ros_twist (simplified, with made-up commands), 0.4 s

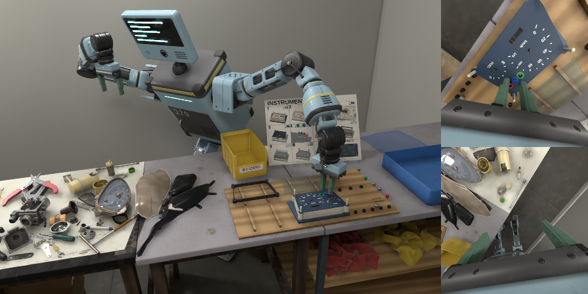R 393 -179 376, 0 0 -100, 0 -100 0, 110. L 224 742 74, 0 0 -100, -26 -96 0, 22. Base. Camera 1243 1065 792, -70 -55 -46, -59 81 -7

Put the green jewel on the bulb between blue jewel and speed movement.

right_twist: {linear: {x: 0.000, y: 0.000, z: 0.000}, angular: {x: 0.00, y: 0.00, z: 0.00}}
right_gripper: {position: 0.110}
left_twist: {linear: {x: -0.133, y: 0.045, z: 0.046}, angular: {x: 0.01, y: 0.00, z: -0.29}}
left_gripper: {position: 0.022}
cmd_vel: {linear: {x: 0.000, y: 0.000}, angular: {z: 0.000}}
